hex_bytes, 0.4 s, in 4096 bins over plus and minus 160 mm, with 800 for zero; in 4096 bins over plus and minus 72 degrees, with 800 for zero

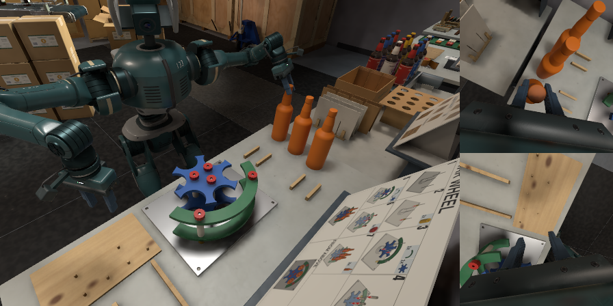R -304 509 379, -1 100 1, -97 -1 24, 48. L 278 469 969, 45 85 -27, -51 0 -86, 30. Base. Camera 724, 2 65 76, 100 -3 0

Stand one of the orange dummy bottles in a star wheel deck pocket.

8008008008008008009058D09CF6617BA802878FFF800800800
